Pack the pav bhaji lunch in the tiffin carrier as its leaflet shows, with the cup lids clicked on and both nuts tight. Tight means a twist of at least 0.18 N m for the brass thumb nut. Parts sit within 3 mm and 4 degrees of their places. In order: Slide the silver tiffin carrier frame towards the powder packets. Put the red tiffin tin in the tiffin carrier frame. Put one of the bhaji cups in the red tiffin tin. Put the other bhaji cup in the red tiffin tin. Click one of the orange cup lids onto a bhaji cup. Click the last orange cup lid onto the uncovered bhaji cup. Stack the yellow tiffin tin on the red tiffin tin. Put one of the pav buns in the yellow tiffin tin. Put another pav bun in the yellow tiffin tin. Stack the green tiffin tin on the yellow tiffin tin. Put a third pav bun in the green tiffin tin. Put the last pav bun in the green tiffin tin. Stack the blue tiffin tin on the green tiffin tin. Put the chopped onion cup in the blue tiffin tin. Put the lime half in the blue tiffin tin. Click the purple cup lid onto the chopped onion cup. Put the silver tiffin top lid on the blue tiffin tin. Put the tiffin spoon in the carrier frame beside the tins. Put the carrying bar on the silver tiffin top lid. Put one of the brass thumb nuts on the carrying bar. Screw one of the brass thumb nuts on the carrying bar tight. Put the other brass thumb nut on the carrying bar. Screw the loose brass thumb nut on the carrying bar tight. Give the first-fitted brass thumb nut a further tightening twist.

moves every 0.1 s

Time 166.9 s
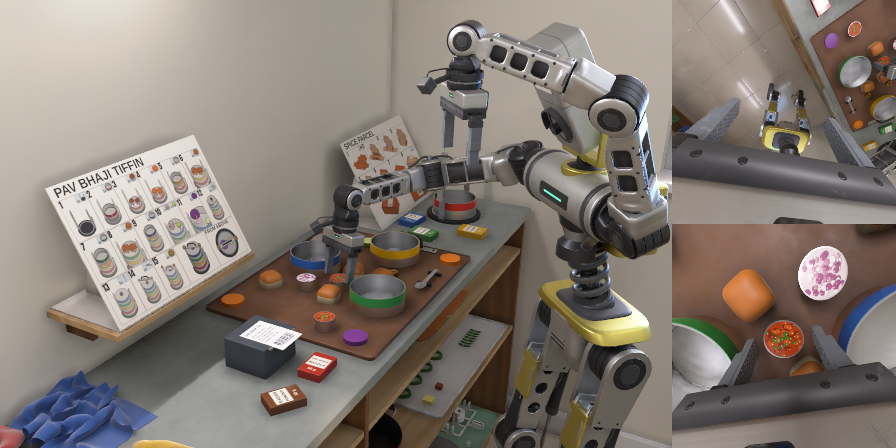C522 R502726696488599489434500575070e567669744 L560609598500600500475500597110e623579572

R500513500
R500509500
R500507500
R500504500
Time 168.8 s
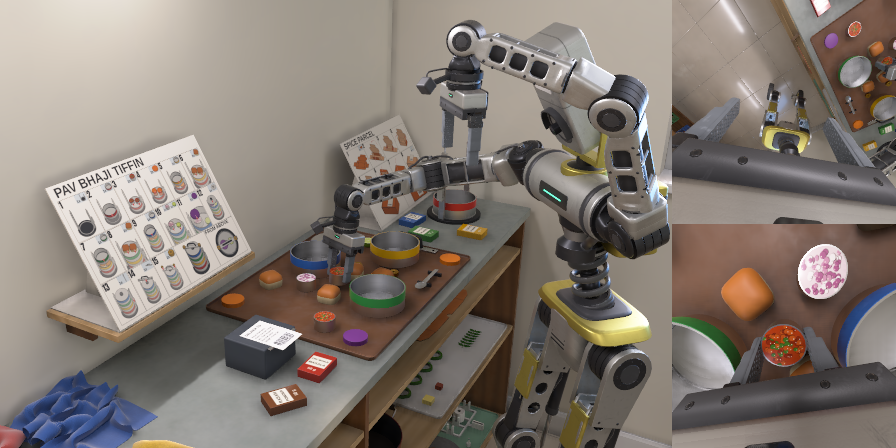C522 R502725697488599489434500575051e568669745 L560609598500600500475500597110e623579572

R511454515e508480517
R518460526e517478525
R524468534
R527474538
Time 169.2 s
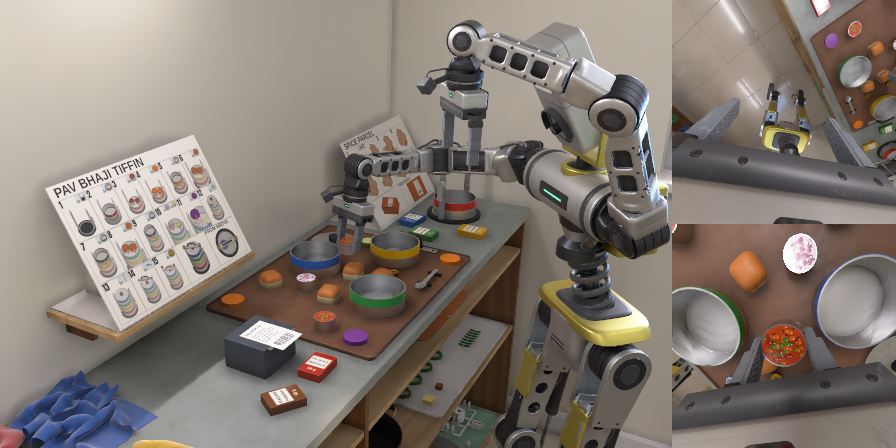C522 R509707705487599489434500575051e575660755 L560609598500600500475500597110e623579572

R529478540
R529479541500499499500
R528479541
R529479540
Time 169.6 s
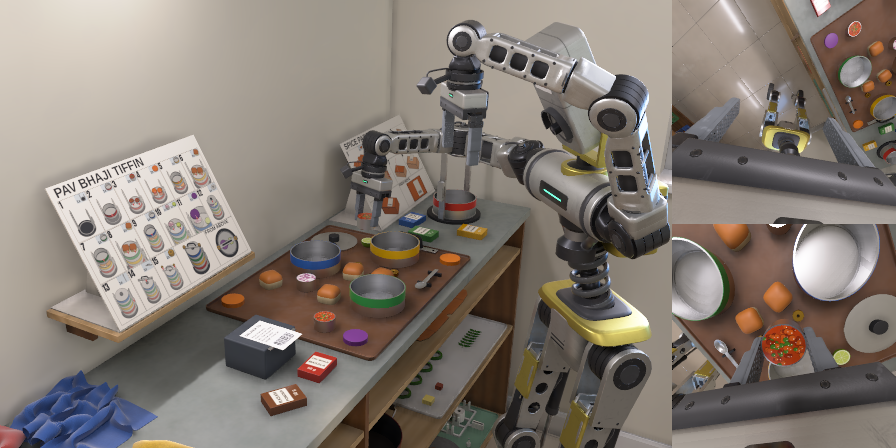C522 R523696725488599489433500574051e592650767 L560609598500600500475500597110e623579572

R529479540500499500500
R529479540
R528479541
R528479541
